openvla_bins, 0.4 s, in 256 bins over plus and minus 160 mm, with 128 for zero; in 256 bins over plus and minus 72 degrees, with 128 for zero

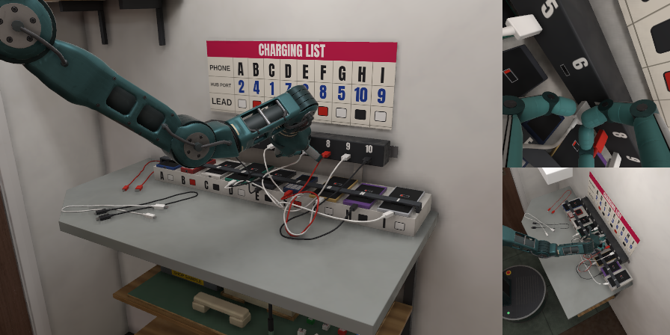R 147 -50 1213, 45 26 85, 86 -37 -34, 16, tips 0 -22 136, 3 2 129, -20 11 136. Base. Camera 491, -3 -94 -33

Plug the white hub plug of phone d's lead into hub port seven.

124 130 122 128 128 128 38 128 129 128 131 130 130 130 127 128 128 128 128
